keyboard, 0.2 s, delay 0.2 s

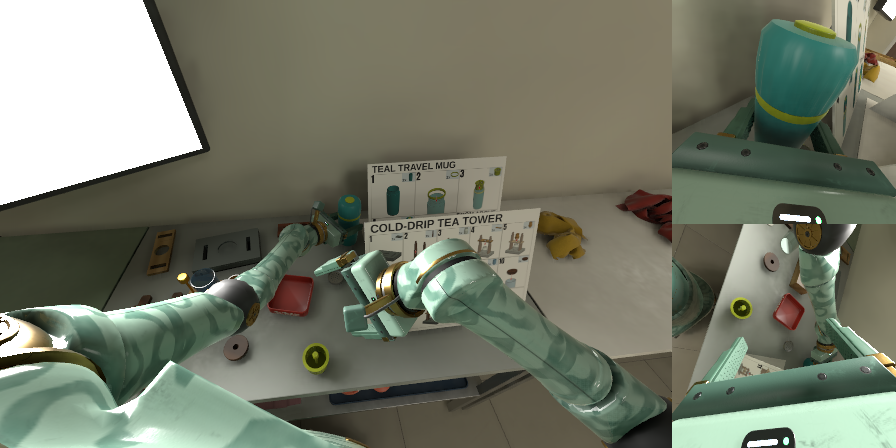R 9 402 209, -56 77 29, -52 -61 60, 110. L 49 579 578, 76 24 61, 63 -1 -78, 67. Base. Head 22 46. Camera 667, 0 72 70, 100 0 0

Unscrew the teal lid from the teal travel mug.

R> d8 r16 w7 i6 q3 l9 L> x11
